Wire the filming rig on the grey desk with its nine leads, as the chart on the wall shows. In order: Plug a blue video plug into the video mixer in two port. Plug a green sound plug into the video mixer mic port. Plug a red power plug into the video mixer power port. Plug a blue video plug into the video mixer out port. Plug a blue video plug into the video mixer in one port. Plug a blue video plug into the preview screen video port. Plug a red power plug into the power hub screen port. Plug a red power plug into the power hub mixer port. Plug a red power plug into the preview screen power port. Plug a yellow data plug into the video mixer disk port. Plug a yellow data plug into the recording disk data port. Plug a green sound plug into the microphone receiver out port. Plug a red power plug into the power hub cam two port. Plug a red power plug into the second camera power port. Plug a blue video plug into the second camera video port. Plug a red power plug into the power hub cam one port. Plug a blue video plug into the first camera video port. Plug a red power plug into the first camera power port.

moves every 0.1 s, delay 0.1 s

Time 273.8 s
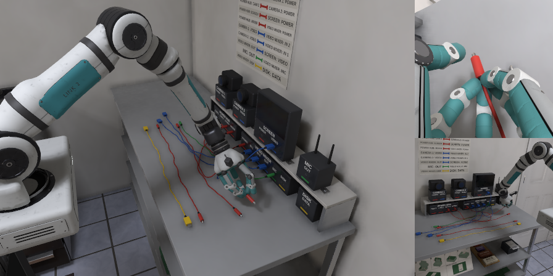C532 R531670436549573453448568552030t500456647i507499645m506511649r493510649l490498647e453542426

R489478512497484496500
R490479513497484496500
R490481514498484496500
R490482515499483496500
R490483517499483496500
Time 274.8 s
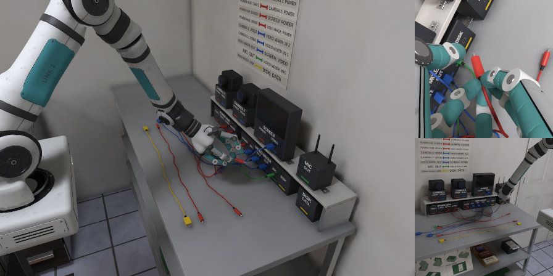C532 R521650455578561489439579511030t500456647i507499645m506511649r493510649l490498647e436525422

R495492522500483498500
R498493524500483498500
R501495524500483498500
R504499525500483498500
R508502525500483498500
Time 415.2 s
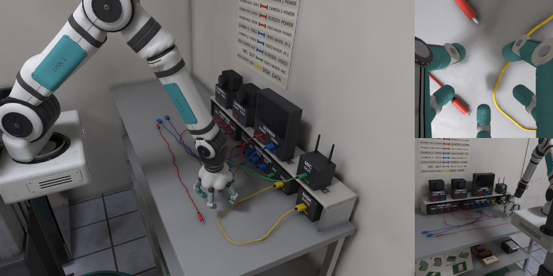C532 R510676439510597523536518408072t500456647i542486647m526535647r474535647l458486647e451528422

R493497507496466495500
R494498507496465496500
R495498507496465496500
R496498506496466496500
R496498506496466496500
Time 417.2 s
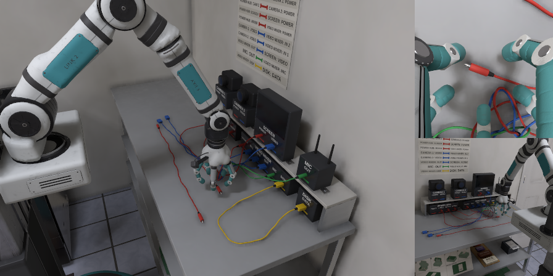C532 R508676459499600502508498600072t500456647i542486647m526535647r474535647l458486647e452531439

R505502516497468498500
R502501509498480499500
hold
R499499499
hold
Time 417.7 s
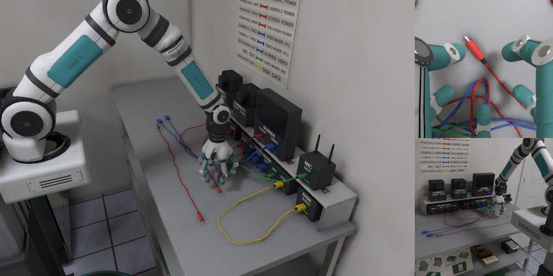C532 R510677466501600497463503593072t500456647i542486647m526535647r474535647l458486647e452533444

hold
R500499499
R501501503505501500500
R502504509512501499500
R502506512517501498500
R501507512518500497500
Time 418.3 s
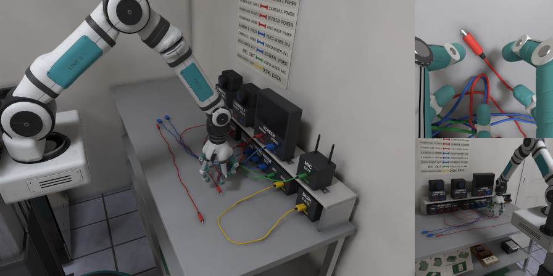C532 R510678468501600506465495593072t500456647i542486647m526535647r474535647l458486647e453534443

R500508509517499497500
R499510503516498497500
R500510499514498498500
R500508497509499499500
R497506497
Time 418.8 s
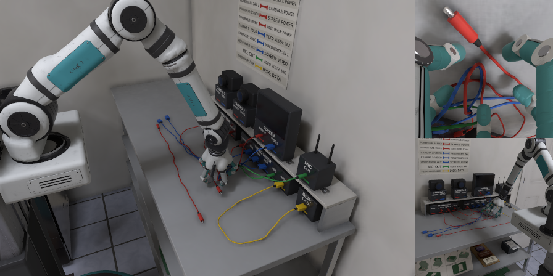C532 R511683473503594535462469587072t500456647i542486647m526535647r474535647l458486647e458537437

R489502496
R483500494
R481499493
R483497494498501501500
R492492497493501502500
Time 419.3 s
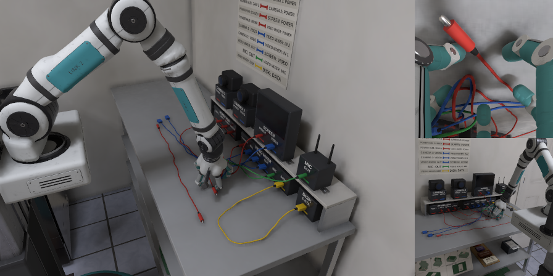C532 R505685471504592538462466586072t500456647i542486647m526535647r474535647l458486647e457536436

R499488498488501502500
R501489496488501501500
R499491493489501501500
R498493491490501502500
R499493491490502502500
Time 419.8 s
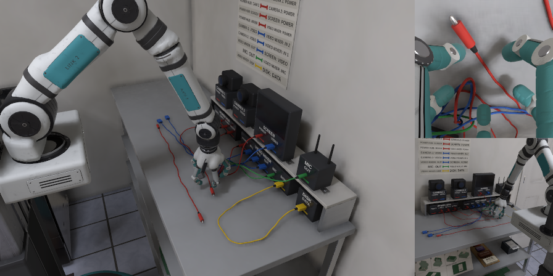C532 R503680468502598520464482592072t500456647i542486647m526535647r474535647l458486647e452531439

R499493493490505502500
R500494495491507501500
R499495495491508501500
R499496495492507501500
R500498497495504501500
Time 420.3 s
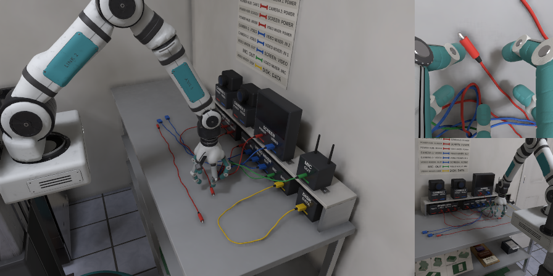C532 R503677464501600503474498596072t500456647i542486647m526535647r474535647l458486647e450530442

R500499499
hold
hold
Ri489504501m493491501r507491501l511503501
Ri492503502m493491500l508503502
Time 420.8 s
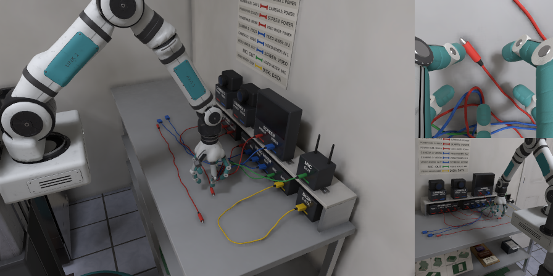C532 R503677463500600498477502597071t500456647i541486647m526535647r474535647l458486647e449530443

Ri492503502m493490500r507490500l508503502
Ri492503502m495494499r505493499l508503502
Ri491503501r503496499l509503501
Ri489504499l511503499
Ri487504497l513504497
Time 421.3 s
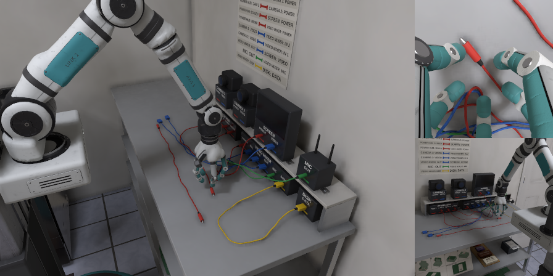C532 R503677463500600498477502597052t500456647i528491650m517524647r483524647l472491650e449530443

Ri490503497l511504497
Ri493502498
hold
hold
R500507499
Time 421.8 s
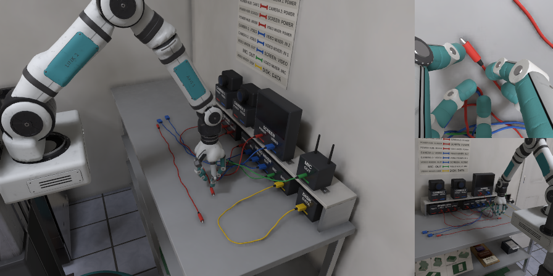C532 R503677463500600498477502597052t500456647i516495647m517524647r483523647l484495647e449530443

R502516499500501499500
R502519499
R502517499500501500500
R501513499
R500509499
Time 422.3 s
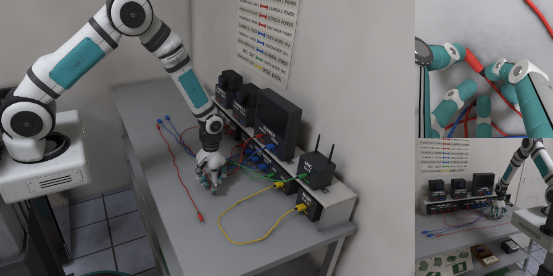C532 R504686464500600498479502598052t500456647i515495647m517524647r483523647l484495647e454535445

R499506499
R499505498
hold
hold
hold
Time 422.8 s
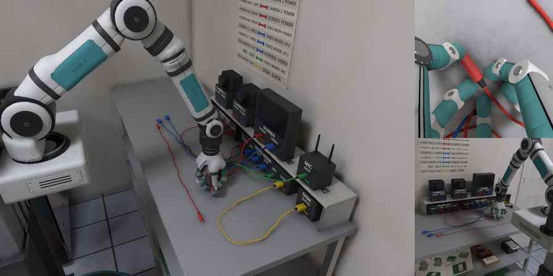C532 R504688463501600498479503598052t500456647i515495647m517524647r483523647l484495647e456538445

R500500499502500500500
R500500499503500500500
hold
R499500499
hold
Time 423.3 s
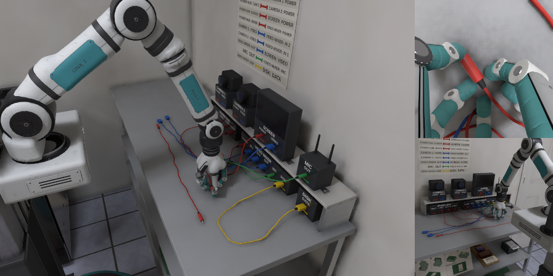C532 R505688463501600499479501598052t500456647i515495647m517524647r483523647l484495647e456538445

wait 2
Rm495493501r505493501
hold
Rm495493501r505493501
Rm495493500r505493500
Rm495493500r505493500
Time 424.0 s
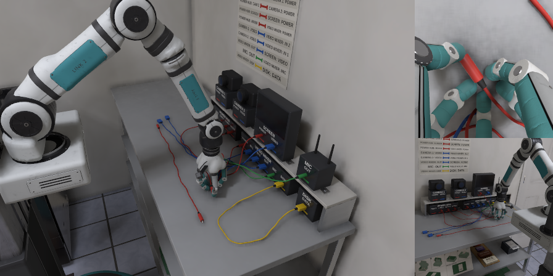C532 R505688463501600499479501598043t500456647i515495647m512518648r487517648l484495647e456538445

Rm495493499r505493499
Rm495493498r505493498
hold
hold
Rm498498499
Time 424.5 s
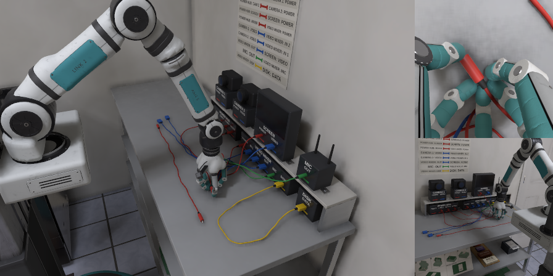C532 R505688463501600500479501598028t500455647i515495647m507508647r493508648l484495647e456538445

hold
R498500500497500500500
R498500501493500499500
R499499502491500498500
R499498501490500497500
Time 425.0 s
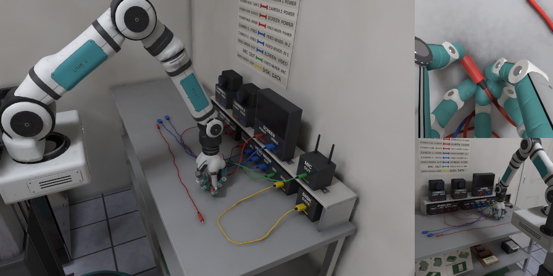C532 R504688463501600494479506597027t500456647i515495647m507507647r493507647l484495647e455538447

R498498501487500496500
R499499502484500496500
R499499502482500496500
R499498502482500495500
R499499502482500495500
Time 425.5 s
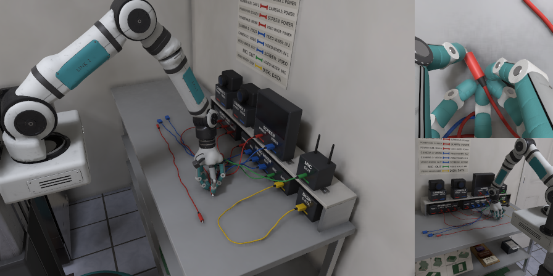C532 R504688464509595469480533592027t500456647i515495647m507507647r493507647l484495647e453541457

R499499502482500495500
R498499502483500495500
R498499502483500496500
R499500501489500497500
hold
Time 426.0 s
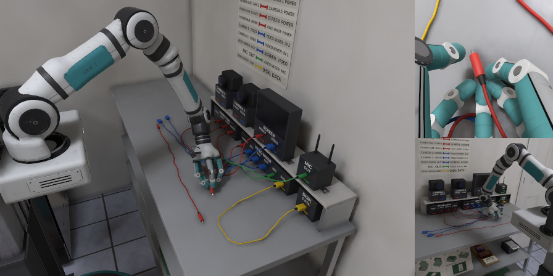C532 R504687465517578440485563576026t500456647i515495647m505507647r494507647l484495647e451551469

hold
hold
hold
hold
hold
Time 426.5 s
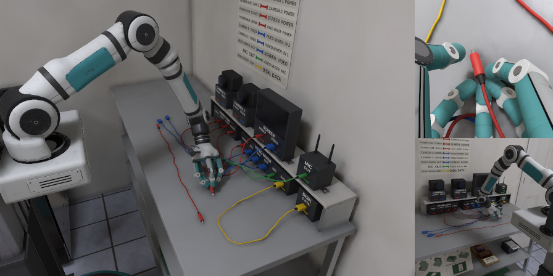C532 R504687465519576437486565574025t500456647i515495647m505507647r495507647l484495647e451553470

hold
Ri494502500l506502500
Ri491503498l509503498
Ri490504497l510503497
Rl508503497
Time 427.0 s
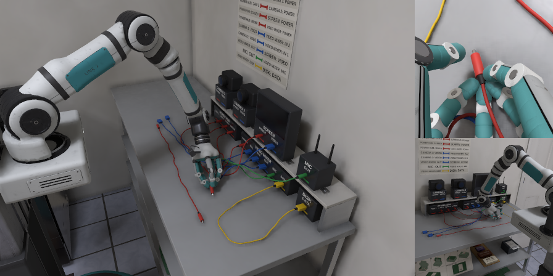C532 R504687465519576437486565575026t500456647i511496647m505507647r495508647l489496647e451553470

hold
hold
hold
Rl508503496
Rl513505492
Ri491504495l516507489
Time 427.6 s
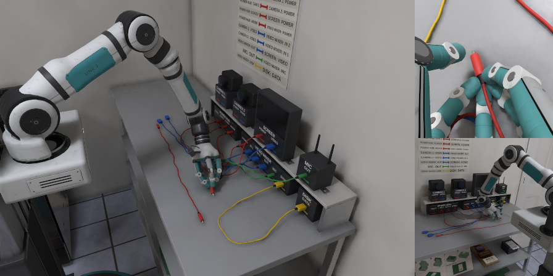C532 R504687465519576437486565575028t500456647i510496647m506509648r493509648l490496647e451553470

Ri486505491l516507489
Ri483505490l516508489
Ri483505489l516508488
hold
hold
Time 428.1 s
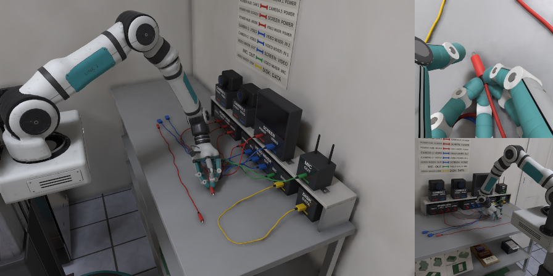C532 R504687465519576437486565575030t500456647i511498647m506510648r493510648l493498646e451553470

R499499498
hold
hold
hold
R500498499499500500500
R499496499
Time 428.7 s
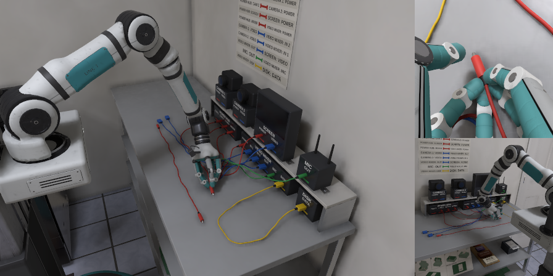C532 R504687465519576437486565574030t500456647i511498647m506510648r493511649l493499646e451552470

R499493500500499500500
R498489501500497500500
R498482503499493500500
R497477505499490499500
R495474507500488499500
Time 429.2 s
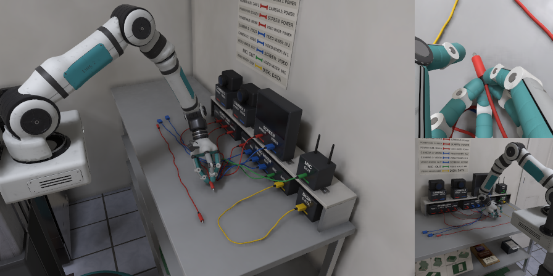C532 R504681466524575438480566572030t500456647i511499647m506510648r493511649l493499646e449549470

R494474509500487500500
R496483506499491500500
hold
hold
hold
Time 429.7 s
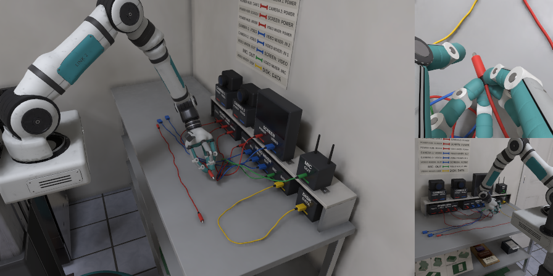C532 R502673469533574441470567568030t500456647i511499647m506510648r493511649l493499646e442540469

hold
R496494507500493500500
R492490515499486499500
R490489519498484499500
R491489519498483499500
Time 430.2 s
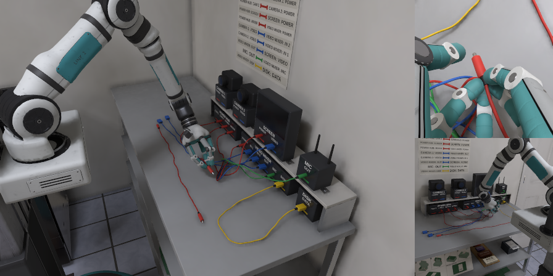C532 R500670474541573446461568562030t500456647i511499647m506510648r493511649l493499646e439537470

R492489519498483498500
R492489520498483498500
R492490520498484499500
R493489521499484498500
R493489521499483498500
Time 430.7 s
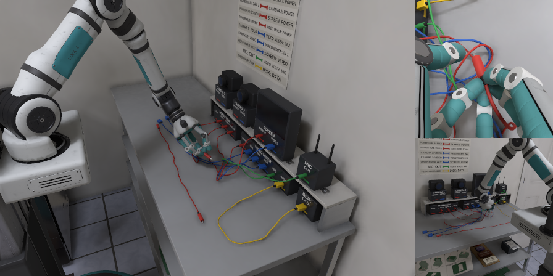C532 R496665486559570459446572544030t500456647i511499647m506510648r493511649l493499646e430532472

R494489521499483498500
R495490522499483498500
R495490523500484498500
R496490524500484498500
R497490523499483498500
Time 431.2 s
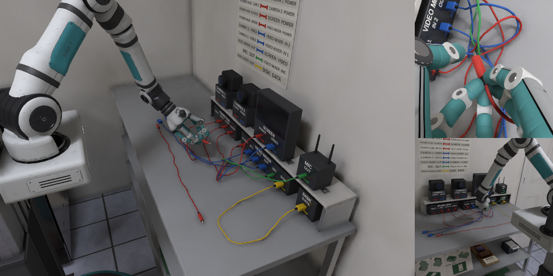C532 R493659500572567479438575525030t500456647i511499647m506510648r493511649l493499646e423528472

R499490524499483498500
R500490525500483498500
R501491525500483497500
R503492525500484497500
R506492525499484497500
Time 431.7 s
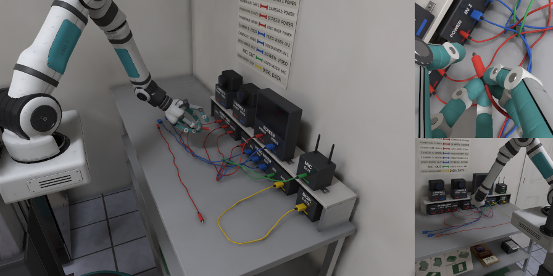C532 R493654515578563502437578503030t500456647i511499647m506510648r493511649l493499646e420525471

R508493526499483497500
R512494525499483497500
R515495524499484497500
R520498523498484496500
R526500522498486496500
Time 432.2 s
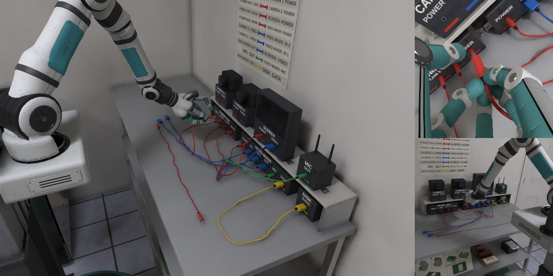C532 R499652530577559524444581482030t500456647i511499647m506510648r493511649l493499646e422526471

R535503518501494496500
R539505514503501497500
R531503509503502498500
R519500505
R508498501
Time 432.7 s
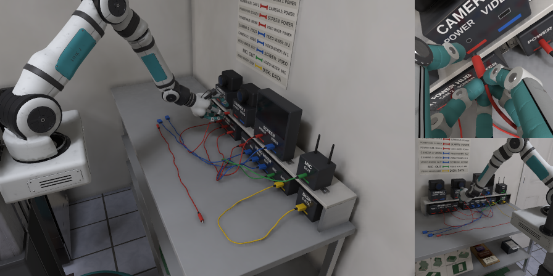C532 R516654540578554531450584479030t500456647i510499647m506510648r493511649l493499646e431535474

hold
hold
hold
R503501501500500498500
R506502503499501497500
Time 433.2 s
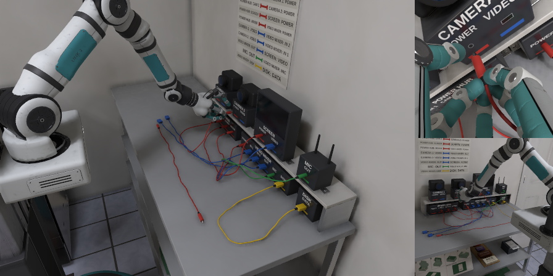C532 R517653541579554531450584479030t500456647i510499647m506510648r493511649l493499646e432536474

R505502502
R504499501500500499500
R504498500
R505498500
R505499500
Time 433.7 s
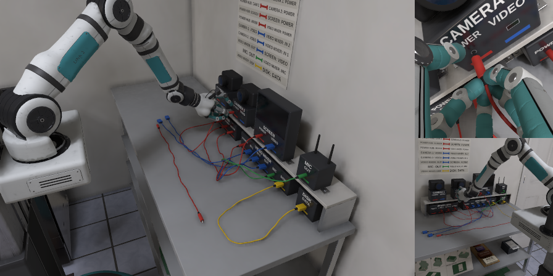C532 R521654542580552530452585479030t500456647i510499647m506510648r493511649l493499646e433539476

R505499501
R506498501
R507497502
R508496502
R509496502l506495498
